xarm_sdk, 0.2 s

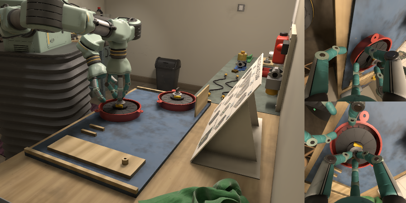R 457 -193 90, 0 0 -100, 100 -9 0, 12, tips 0 -16 147, 11 6 147, -12 6 147. L 384 -138 48, 42 -27 -87, 85 46 27, 51, tips 0 35 145, 29 -17 146, -29 -14 146. Base. Camera 767 -1119 452, -18 91 -37, 98 20 3
right.set_servo_cartesian([457.5, -193.2, 89.7, 179.9, -0.1, 84.9])
right.set_gripper_position(73)
right.move_thumb(0.0, -16.0, 147.0)
right.move_index(11.0, 6.0, 147.2)
right.move_middle(-12.2, 6.5, 146.9)
left.set_servo_cartesian([384.2, -138.1, 48.0, 163.0, 24.6, 111.2])
left.set_gripper_position(306)
left.move_thumb(0.0, 34.8, 145.2)
left.move_index(28.9, -16.6, 145.7)
left.move_middle(-29.5, -14.0, 145.7)
base.move(0.0, 0.0, 0.0)

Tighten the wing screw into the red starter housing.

right.set_servo_cartesian([458.5, -192.7, 89.1, 180.0, -0.1, 84.8])
right.set_gripper_position(0)
right.move_thumb(0.0, -10.4, 145.0)
right.move_index(4.8, 2.8, 144.4)
right.move_middle(-7.1, 4.1, 144.1)
left.set_servo_cartesian([383.4, -136.4, 37.4, 165.0, 23.9, 112.1])
left.set_gripper_position(292)
left.move_thumb(0.0, 32.9, 146.2)
left.move_index(28.7, -16.3, 145.6)
left.move_middle(-27.5, -16.0, 145.7)
base.move(0.2, 0.1, 0.0)
